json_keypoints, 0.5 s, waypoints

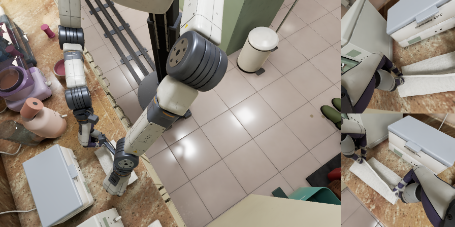R 594 21 67, -3 46 -89, 94 -29 -18, 0, tips 6 42 123, 18 48 124, 6 45 63, -10 43 56, -22 42 51. L 692 142 69, -4 2 -100, -95 30 5, 0, tips 15 -37 125, 18 -53 126, 6 -45 63, -10 -43 56, -22 -41 51. Base. Camera 633 346 817, -31 -15 -94, -36 93 -3
{"right": {"points": [597.8, -34.0, 173.2, 584.6, 24.0, 68.5, 603.4, 18.1, 64.8], "thumb": [6.2, 42.2, 123.4], "index": [17.6, 47.6, 124.5], "middle": [6.2, 44.8, 62.6], "ring": [-10.0, 42.7, 56.1], "little": [-22.0, 42.1, 50.9]}, "left": {"points": [697.1, 139.5, 189.2, 682.4, 144.9, 69.8, 701.5, 138.9, 68.9], "thumb": [14.9, -36.9, 124.8], "index": [17.6, -52.9, 126.1], "middle": [6.1, -44.8, 63.1], "ring": [-10.0, -42.8, 56.0], "little": [-21.6, -41.5, 50.8]}, "base": [0.0, 0.0, 0.000]}

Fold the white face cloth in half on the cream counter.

{"right": {"points": [604.1, -36.8, 168.2, 588.5, 21.7, 64.1, 607.3, 15.8, 59.9], "thumb": [16.4, 53.0, 120.4], "index": [20.1, 35.3, 119.7], "ring": [-10.2, 43.0, 55.9], "little": [-21.6, 42.2, 51.0]}, "left": {"points": [704.0, 137.2, 183.1, 686.9, 143.0, 64.1, 705.9, 137.1, 62.7], "thumb": [15.8, -49.9, 120.3], "index": [18.9, -37.9, 120.7], "middle": [6.1, -44.8, 63.0], "ring": [-10.2, -43.1, 55.9], "little": [-20.9, -40.6, 51.5]}}
